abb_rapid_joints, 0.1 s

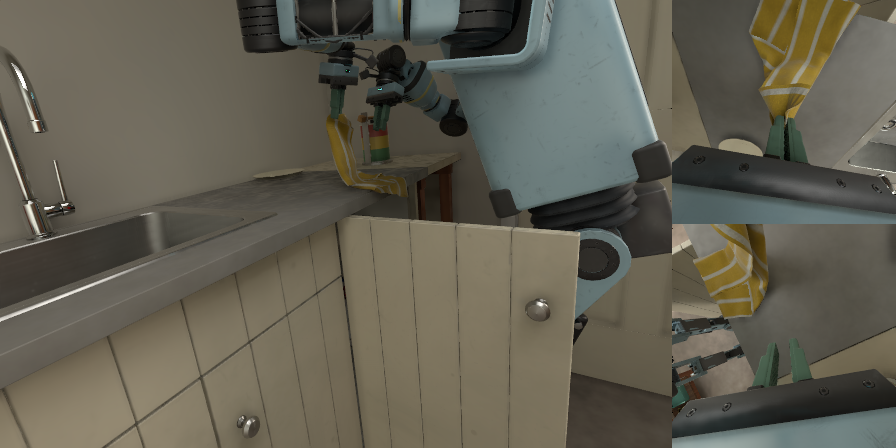R joints 66 37 -29 122 80 -110 -12, 419 -174 1051, 9 37 -93, 97 -25 -1, 17. L joints 115 18 -82 107 85 -97 -95, 444 23 1098, 25 -1 -97, 4 100 0, 3. Torso joints 469. Base. Camera -93 836 1064, 56 -78 -26, -83 -55 -12
T_ROB_R: MoveAbsJ [66.4,37.0,-29.3,121.9,79.8,-110.4,-11.6], vmax, fine, tool0;
T_ROB_R: g_MoveTo 16.7;
T_ROB_L: MoveAbsJ [115.0,18.3,-81.5,106.8,85.0,-97.3,-94.7], vmax, fine, tool0;
T_ROB_L: g_MoveTo 3.3;
Set_torso [469.0];
Set_base [0.0,0.0,0.0];

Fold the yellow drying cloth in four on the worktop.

T_ROB_R: MoveAbsJ [66.4,37.1,-29.2,122.1,79.8,-110.4,-11.5], vmax, fine, tool0;
T_ROB_L: MoveAbsJ [115.0,18.3,-81.5,107.0,85.0,-97.3,-94.5], vmax, fine, tool0;
T_ROB_L: g_MoveTo 5.8;
Set_base [0.4,0.0,0.0];
